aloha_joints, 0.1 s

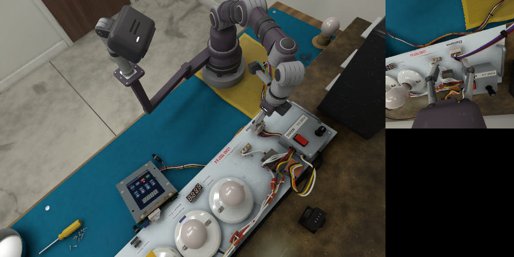R joints 23 47 -7 49 9 88 144, 288 -164 1042, -11 -5 -99, 0 100 -5, 50. Camera 410 -449 1575, -40 24 -89, 69 72 -12
[0.396, 0.819, -0.114, 0.862, 0.161, 1.537, 2.509, 0.55]

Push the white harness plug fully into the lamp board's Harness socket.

[0.470, 0.638, -0.086, 1.030, 0.162, 1.369, 2.457, 0.54]
